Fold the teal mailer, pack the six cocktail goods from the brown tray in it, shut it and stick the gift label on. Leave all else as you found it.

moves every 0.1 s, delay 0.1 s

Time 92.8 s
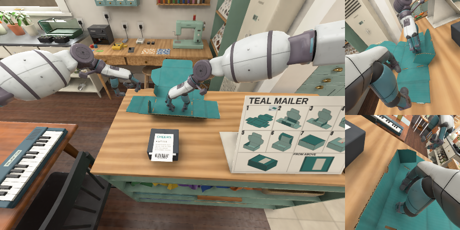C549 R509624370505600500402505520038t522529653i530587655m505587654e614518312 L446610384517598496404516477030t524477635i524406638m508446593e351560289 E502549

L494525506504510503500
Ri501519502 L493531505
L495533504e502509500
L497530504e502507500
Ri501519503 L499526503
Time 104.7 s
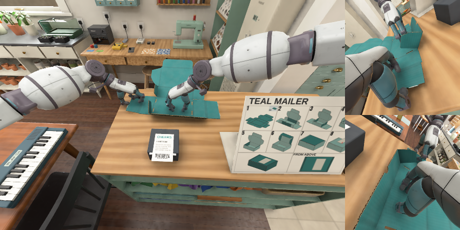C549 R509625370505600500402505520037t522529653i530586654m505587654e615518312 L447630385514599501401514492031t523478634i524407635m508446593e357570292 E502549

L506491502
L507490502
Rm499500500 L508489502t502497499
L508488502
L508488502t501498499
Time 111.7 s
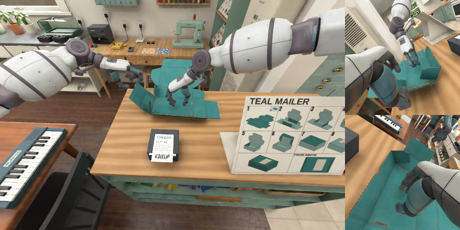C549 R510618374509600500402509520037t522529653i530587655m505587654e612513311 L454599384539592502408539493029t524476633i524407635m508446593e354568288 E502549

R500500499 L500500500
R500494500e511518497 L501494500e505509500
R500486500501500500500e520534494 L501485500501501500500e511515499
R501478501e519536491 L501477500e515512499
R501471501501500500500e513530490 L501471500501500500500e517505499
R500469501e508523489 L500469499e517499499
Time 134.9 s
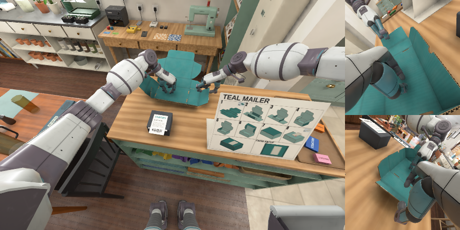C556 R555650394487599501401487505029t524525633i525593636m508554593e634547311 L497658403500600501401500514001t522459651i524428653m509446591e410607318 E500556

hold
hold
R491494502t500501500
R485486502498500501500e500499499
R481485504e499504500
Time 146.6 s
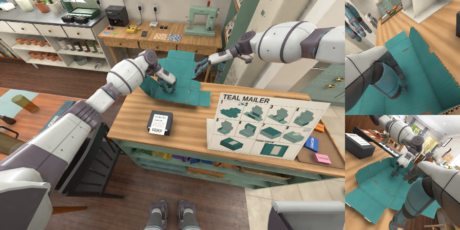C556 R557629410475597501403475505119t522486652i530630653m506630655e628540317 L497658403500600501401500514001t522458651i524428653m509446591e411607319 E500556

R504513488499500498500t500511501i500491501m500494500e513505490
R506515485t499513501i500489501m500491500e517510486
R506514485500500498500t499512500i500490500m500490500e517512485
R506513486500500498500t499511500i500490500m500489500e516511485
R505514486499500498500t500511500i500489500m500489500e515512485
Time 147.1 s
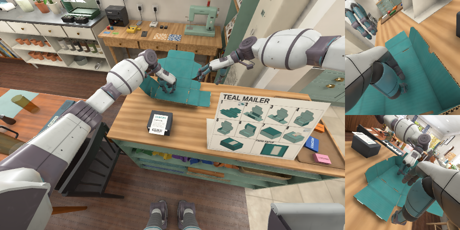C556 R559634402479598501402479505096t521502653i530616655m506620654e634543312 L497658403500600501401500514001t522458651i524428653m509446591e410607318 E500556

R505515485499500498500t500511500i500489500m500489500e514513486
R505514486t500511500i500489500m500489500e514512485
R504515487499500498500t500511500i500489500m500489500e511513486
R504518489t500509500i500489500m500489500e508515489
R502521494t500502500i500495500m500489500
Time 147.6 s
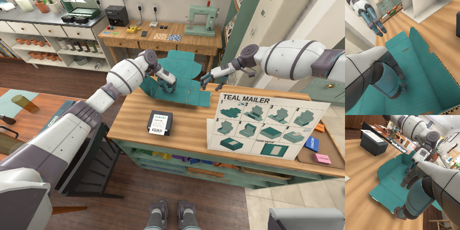C556 R561640393482598501402482505062t521518653i530598655m506602655e641549304 L497658403500600501401500514001t522458651i524428653m509446591e410607319 E500556

R502525498t500501500i500496500m500495500
R500527501500500500500t500502500m500496500
R499529502i500497500m500499500
R498526503t501512499i500491499m500496499
R498521504t500501500i500501500m500499500
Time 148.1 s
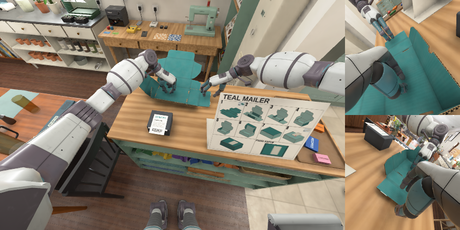C556 R562652391483598500402483505050t521522653i530592655m506594655e641557303 L497658403500600501401500514001t522458651i524428653m509446591e411607318 E500556

R496513504i500503500e496502504
R494507504
hold
Rt499498500
hold
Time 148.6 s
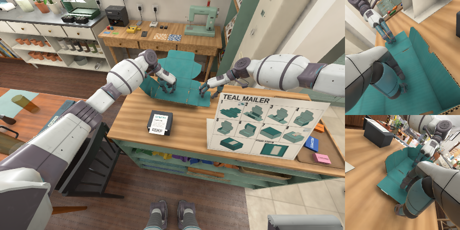C556 R560655392483599501402483505050t522523653i530593655m506593654e639559305 L497658403500600501401500514001t522458651i524428653m509446591e411607319 E500556

hold
Re499497502
Rt498500501e497489506
Re495483509
Re493481510
R499506503e492481510
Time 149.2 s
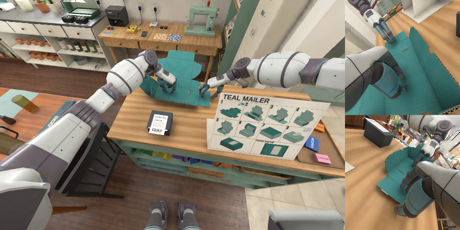C556 R560655392483599501402483505050t522523654i530593655m506593654e638553307 L497658403500600501401500514001t522458651i524428653m509446591e411607319 E500556

Rt498499500e491481510
Re490482510
R500506503e492486509
Re495493505
Rt498500500
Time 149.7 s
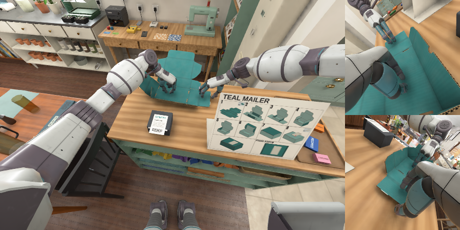C556 R560655392483599501402483505050t522523654i530593655m506593654e633543312 L497658403500600501401500514001t522458651i524428653m509446591e411607319 E500556

hold
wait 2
R499506504
R498506504
R497506504
R497506504t498501499
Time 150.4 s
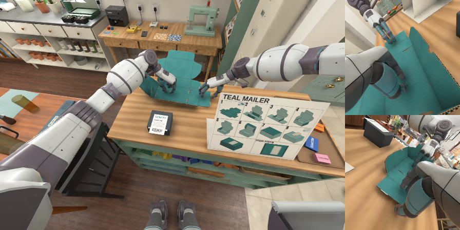C556 R560655392484599501402484505051t522522654i530593655m506593654e632542313 L497658403500600501401500514001t522458651i524428653m509446591e411607319 E500556

hold
R498505503t498502499
R498503503
R498500503
R498497504t499502500
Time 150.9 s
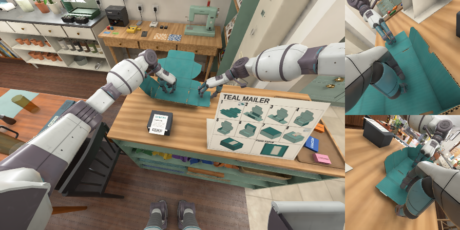C556 R559655392483599501402483505051t520522653i530593655m506593654e632542313 L497658403500600501401500514001t522458651i524428653m509446591e410607318 E500556

R497494504
R496493504t500502500
R495491504
R495490504t500503500
R495489504
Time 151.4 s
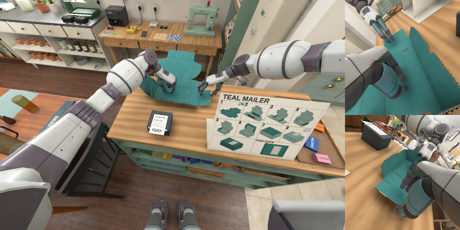C556 R557651392483598501402483505051t520521653i530593655m506593654e633540313 L497658403500600501401500514001t522458651i524428653m509446591e410607318 E500556

R494489504t500504500
R492489505t501501500
R489490505t501499500
R488491505
R493496505
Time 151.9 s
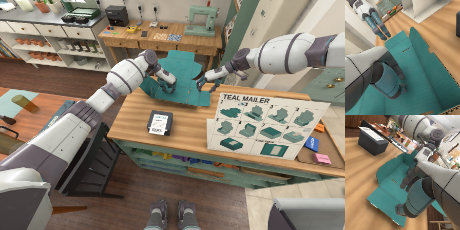C556 R553643393483598501402483505049t521524653i530593655m506593654e632536313 L497658403500600501401500514001t522458651i524428653m509446591e410607319 E500556

R498502504
hold
hold
R509505508500499499500e502506499
R518508512500499498500e503513498
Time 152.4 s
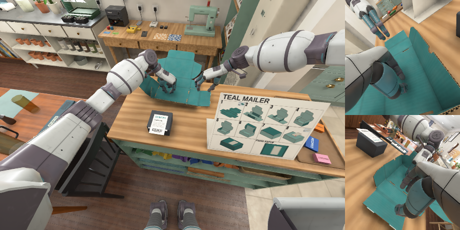C556 R552641394483598501402483505050t521523653i530593655m506593654e632535313 L497658403500600501401500514001t522458651i524428653m509446591e410607318 E500556

R523510514499498498500e503517498
R522511514499498498500e501519499
R519523508499499496500e502524498
R514532503500500495500e502527496
R508530501e501524497
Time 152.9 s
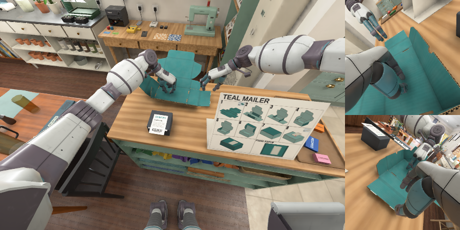C556 R562646398487599500401487502050t521523653i530593655m506593654e633544312 L497658403500600501401500514001t522458651i524428653m509446591e410607318 E500556

R502520503500500499500e500516499
R499516503e499513500
R498515503e499514500
R496508505500500502500e500513498
R493505504500500505500e500514497
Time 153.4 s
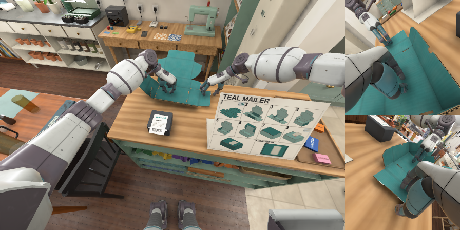C556 R564656398490599500401490502050t521523653i530593655m506593654e633554311 L497658403500600501401500514001t522458651i524428653m509446591e411607318 E500556

R493504504500500509500e502522494
R496503504500500512500e504529490
R498503504499500512500e504528491
R495503504499500510500e501522494
R492502505e499515497
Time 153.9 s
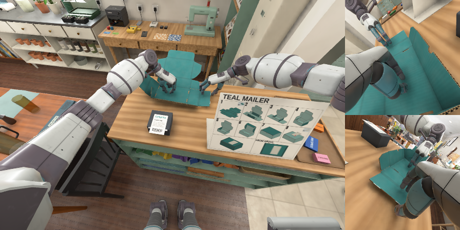C556 R561655399476597500403476502051t522522653i530593655m506593654e634564308 L497658403500600501401500514001t522458651i524428653m509446591e411607319 E500556

R489501505t499503500e498510499
R488497505500500501500t499506500e498504500
R487493504500500499500t499507500e499500500
R488491501500500497500t499505500e502498498
R486493497500500497500t499504500
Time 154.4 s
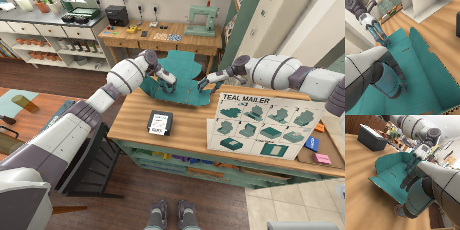C556 R557652399473596500404473502051t521522653i530593655m506593654e634567307 L497658403500600501401500514001t522458651i525428653m509446591e411607318 E500556

R485492499499500498500t500504500
R485488504
R484490506
R482492506t501502500
R481494507
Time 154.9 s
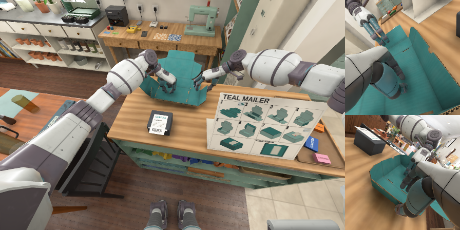C556 R549646399476597500403476502049t520524654i530593655m506593654e634564308 L497658403500600501401500514001t522458651i525428653m509446591e411607319 E500556

R481497507e492496508
R488500506t502503499
R495502504500500500500
Rt501503499
hold
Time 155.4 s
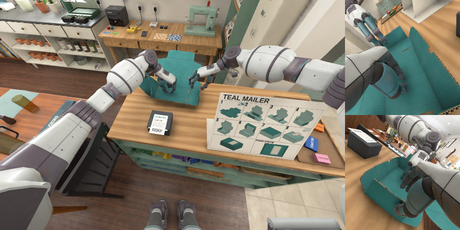C556 R542643400476597500403476502050t522523653i530593655m506593654e631563311 L497658403500600501401500514001t522458651i524428653m509446591e411607319 E500556

hold
hold
hold
Re499491504
Rt500503500e498481507
Re496477508
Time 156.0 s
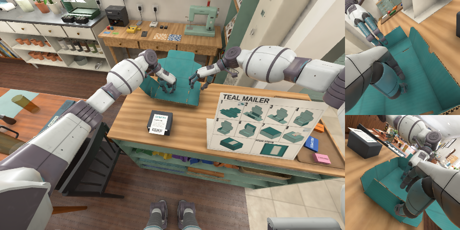C556 R542643400476597500403476502050t522523653i530593655m506593654e631562312 L497658403500600501401500514001t522458651i524428653m509446591e410607319 E500556

Re495478508
Re494478508
Re493479509
Re493479509
Re492480509
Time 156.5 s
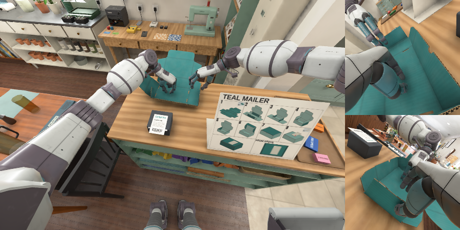C556 R542643400476597501403476502050t522523653i530593655m506593654e628550316 L497658403500600501401500514001t522458651i524428653m509446591e411607319 E500556

Rt500502499
Re496493503
hold
Rt500502500
Rt500502500
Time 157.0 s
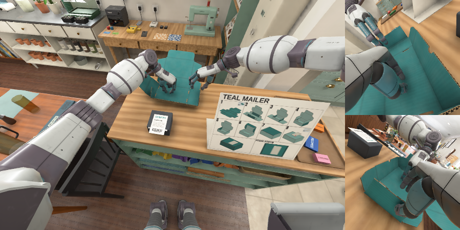C556 R542643400476597501403476502050t521523653i530593655m506593654e626543318 L497658403500600501401500514001t522458651i524428653m509446591e411607319 E500556

hold
R505503502500500499500
R512505501500499497500t500502500e508503494
R518508500500499497500e511510491
R519511499e512515489
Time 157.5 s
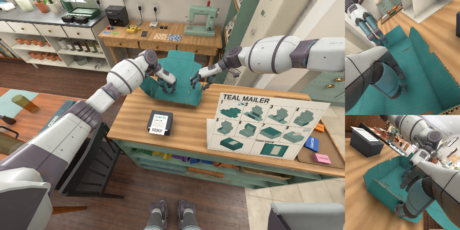C556 R546644399478598501402478501049t522523653i530593655m506593654e628544317 L497658403500600501401500514001t522458651i524428653m509446591e411607319 E500556

R519512499t500501501e512517489
R516514499499500500500e510518490
R514514500e508517491
R512511501t500499500e506513493
R514504502499500498500e507507493
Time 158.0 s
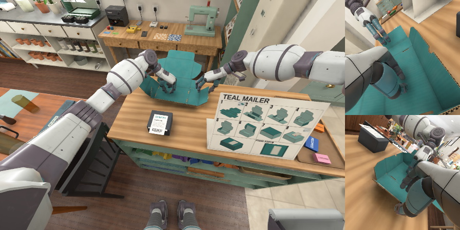C556 R554649397479598500402479501049t522524654i530593655m506593654e633552312 L497658403500600501401500514001t522458651i524428653m509446591e411607319 E500556

R517495503500500497500e509501492
R515479509500500497500e508497493
R510465515
R504470515
R500488510
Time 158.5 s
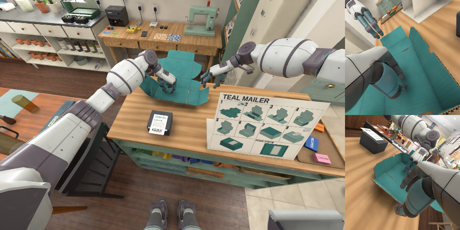C556 R561638400482598501402482501050t522523654i530593655m506593654e637552308 L497658403500600501401500514001t522458651i524428653m509446591e410607319 E500556

hold
R500504503
hold
Re499493502
Re496485505
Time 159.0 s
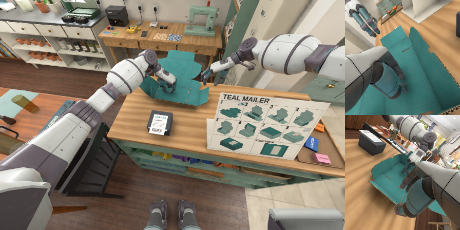C556 R561636401483598501402483501050t522523654i530593655m506593654e636551309 L497658403500600501401500514001t522458651i524428653m509446591e410607319 E500556

Re495480507
Re494480507
Re493480508
Re492479508
Re491480508
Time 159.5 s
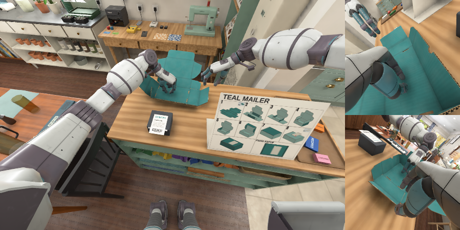C556 R561636401483598501402483501050t522523654i530593655m506593654e634541311 L497658403500600501401500514001t522458651i524428653m509446591e410607318 E500556

R500503504e490482507
Re493488505
hold
hold
hold
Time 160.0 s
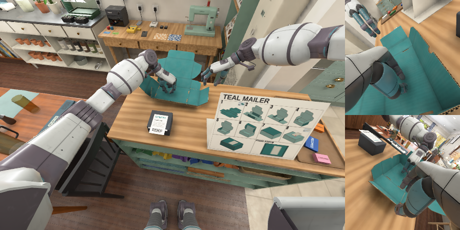C556 R562636401483598500402483501050t522523654i530593655m506593654e631534315 L497658403500600501401500514001t522458651i524428653m509446591e411607319 E500556

R495503513502501503500t500499500m500501500
R491505522505503506500t500496500i500504500m500504500e502524499
R489507527506504507500t500492500i500507500m500508500e503533498
R490506527507504508500t500490500i500510500m500510500e502533498
R489505526507503508500t500489500i500511500m500511500e500532498
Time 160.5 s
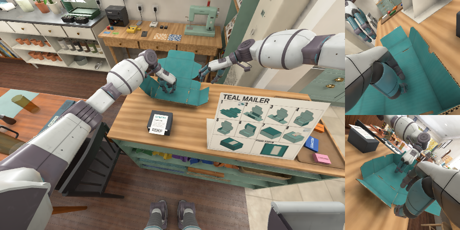C556 R557636409475597508403475504060t521518654i530598655m506599655e631542314 L497658403500600501401500514001t522458651i524428653m509446591e411607319 E500556

R489505526507503508500t500489500i500511500m500511500e498532498
R489509524507504508500t500490500i500509500m500509500e498534498
R490513521507504507500e497534497
R490519516505502505500e493533499
R490523512i500501500m500501500e489529502
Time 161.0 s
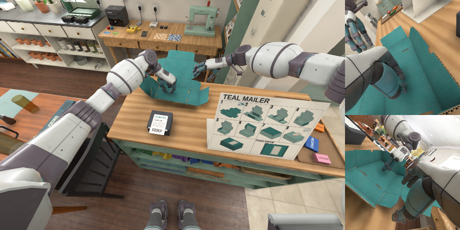C556 R551639420464591521408462505088t521504654i530612655m506612655e629558314 L497658403500600501401500514001t522458651i524428653m509446591e411607319 E500556

R489528508e488528502
R489527506e490526501
R486521505e490522501
R484515506e490518501
R482509507e490515502
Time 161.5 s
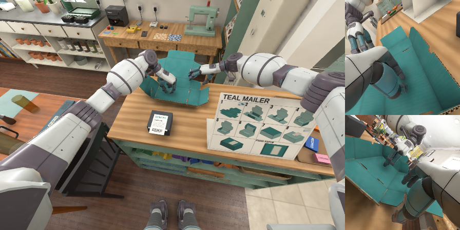C556 R545650423462590522408461504089t521503654i530613655m506613655e623572315 L497658403500600501401500514001t522458651i524428653m509446591e411607319 E500556

R481507504i500498500m500498500e492514501
R487498496t500499500i499500500m499500500e504511493
R492490488499501501500t500502500i500498500m500499500e515505487
R494488487497502498500t501508501i500496501m500498500
R492491490494503494500t501509501i500495501
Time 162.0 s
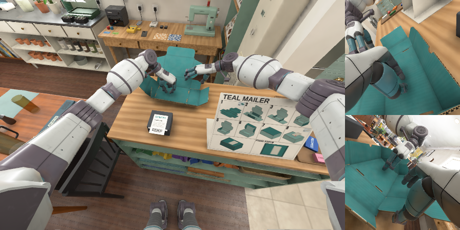C556 R538647420463590522408461506089t520502653i530611655m506612655e623578313 L497658403500600501401500514001t522458651i525428653m509446591e411607319 E500556

R491493497493504492500t502511500i500494500m500497499
R491498501493504492500t501509500i500495500m500497500
R492500502494503491500t501509500i500494500m500496500
R493500502494503491500t500506499i500495499m500494500
R494500503493503491500t500507499i500495499
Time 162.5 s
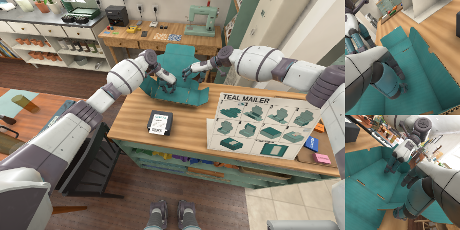C556 R534644417478597514404476515070t522515654i530602655m506607654e624567316 L497658403500600501401500514001t522458651i524428653m509446591e411607319 E500556

R495502504492503491500t500506499i500496499m500496499
R495503505492503490500t501510499i500492500m500492500
R496503505492503491500t501507500i500494500e483480515
R497502503494501493500t500507499i500494500m500494500
R500502502497500495500t500505500
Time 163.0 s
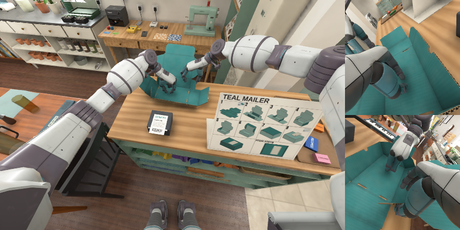C556 R533644417494600502403494522051t522523653i529593654m506597654e617557323 L497658403500600501401500514001t522458651i524428653m509446591e411607319 E500556

R502503501499500496500t500510498i500493499m500493499
R502503502499500496500t501509499i500493499m500493500
R501503502t501509499i500493499m500493500
Rt501507499i500494499m500495500
Rt500507499i500495500m500495500
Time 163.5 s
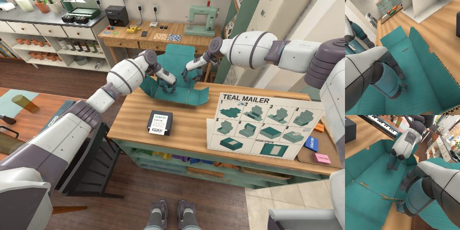C556 R534644416500600500403500522033t522533652i529584653m506588654e615553325 L497658403500600501401500514001t522458651i524428653m509446591e411607319 E500556

Rt500506499i500495500m500495500
Rt500506499i500496500m500496500
Rt500506499i500496499m500496499
Rt500506499i500496499m500496499
hold
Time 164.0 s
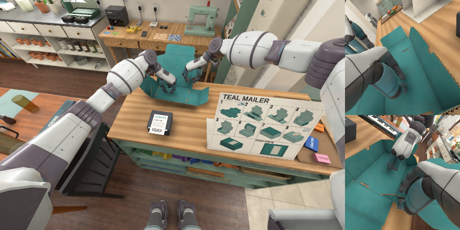C556 R534644416500600500403500522020t522539651i529577653m506581653e615553325 L497658403500600501401500514001t522458651i524428653m509446591e411607319 E500556

Rt500505499i500497500m500497500
hold
R499503503t500504499i500498500m500498500
Rt500504500i500498500m500498500
Ri500498500m500498500
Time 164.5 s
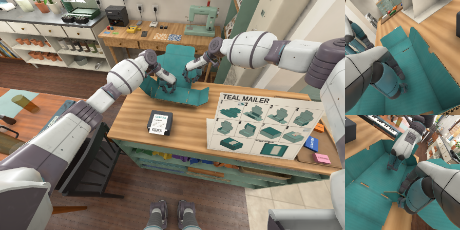C556 R533644416500600500403500522012t522543651i529573652m506577653e615553325 L497658403500600501401500514001t522458651i524428653m509446591e411607319 E500556

Rt501504499i500498500m500498500
R500503503t501504499i500497500m500497500
Rt500504499m500497500
Ri500498500
Rt500504500i500498500m500498500
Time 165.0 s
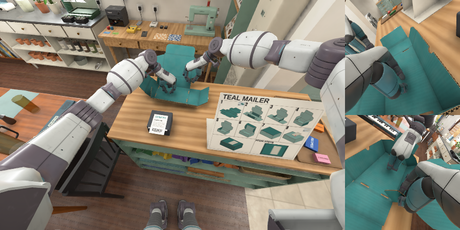C556 R533644416500600500403500522005t522547650i529570652m506574653e615553325 L497658403500600501401500514001t522458651i524428653m509446591e411607319 E500556

Ri500498500m500498500
Rt500504499m500498500
Rt500505499i500497499m500498500
R499503500500501500500i500496499m500498500
R497502497500502500500m500498500
R497502494499503500500t501505499m500498500
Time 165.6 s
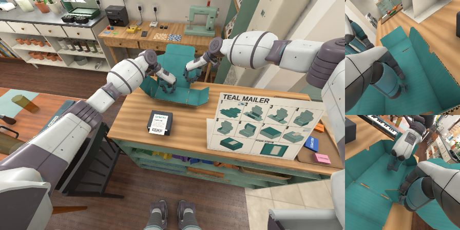C556 R533643415500600500403500523000t522548651i529568653m506570653e616553325 L497658403500600501401500514001t522458651i524428653m509446591e411607319 E500556

R496503493499504500500t501506498i500496499
R496505493500504500500t501507498i500496499m500498500
R496506493500504500500i500495499
R496506493499505501500e505493498
R496506495499505501500t502507498e504493499
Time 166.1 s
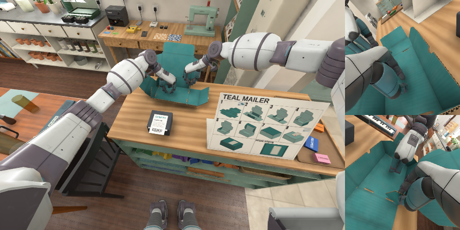C556 R531644410500600501405500530000t521549651i529568653m506569653e620550322 L497658403500600501401500514001t522458651i524428653m509446591e411607319 E500556

R497506497499503500500t502508498i500495498m500498499
hold
hold
Ri500494498
hold
hold
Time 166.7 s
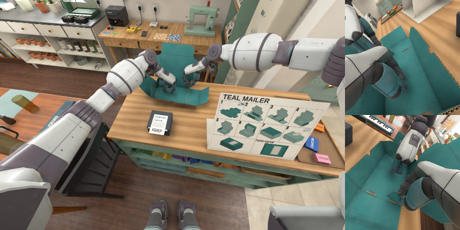C556 R530645408500600500406500534000t521549652i530568654m506569653e621548322 L497658403500600501401500514001t522458651i524428653m509446591e410607318 E500556

R498505501500503500500
R497506499500505500500t502507498i500495498m500498500
R496507497499506500500
R496509496499506500500t502506498m500499500
R495511498499507500500i500496499
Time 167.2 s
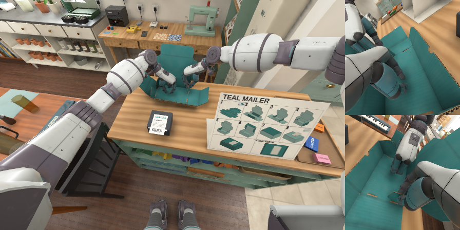C556 R529646406500600500409500541000t521548652i530567654m506568654e621546322 L497658403500600501401500514001t522458651i524428653m509446591e410607319 E500556

R495512499499508500500
R495513500500508500500
R495515500500508500500
R496517501499506500500
R497517502499504500500e492496505
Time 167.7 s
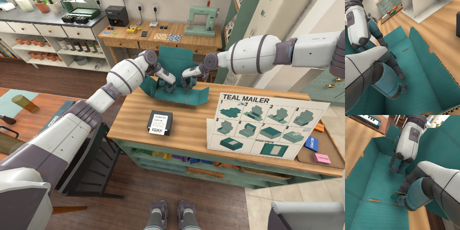C556 R527650405500600500415499553000t522548652i530567654m506568653e620542323 L497658403500600501401500514001t522458651i524428653m509446591e411607319 E500556

R498518502499504500500e492497505
R498516503500503500500
R499513503
R500510503499501499500
hold
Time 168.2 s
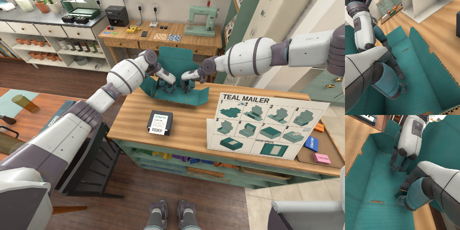C556 R526654405499600501418499557000t522548652i530567654m506568653e617541325 L497658403500600501401500514001t522458651i524428653m509446591e411607319 E500556

hold
hold
R501510503
R501513503
R501515503
R500514504
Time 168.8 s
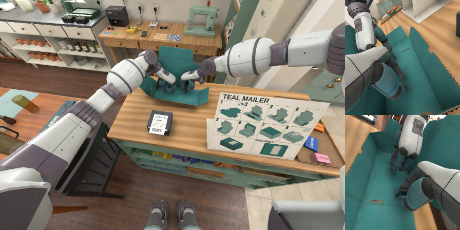C556 R526655405500600500418500557000t522548652i530567654m506568653e616541326 L497658403500600501401500514001t522458651i524428653m509446591e411607319 E500556

R500513504
R501515503t502505499
R501518503
R501520503t500505499m500499500
R502522503 L499527499
